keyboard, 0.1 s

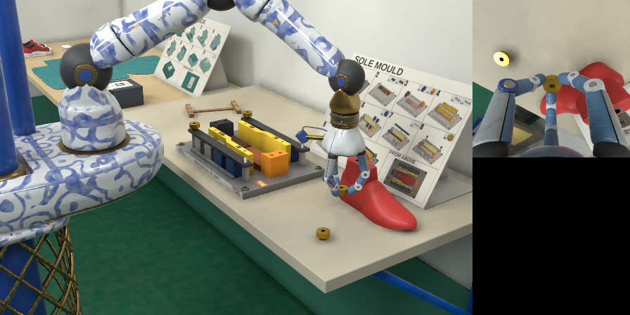R 224 592 1192, 1 100 0, 71 -1 71, 24, tips 0 -18 146, 18 11 146, -18 10 146. Base. Camera 1487, -1 40 92, 100 1 0

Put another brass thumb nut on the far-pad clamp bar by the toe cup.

> a3 r15 w13 q11 x15 thumb 0 1 0 index -1 -1 -1 middle 1 -1 -1
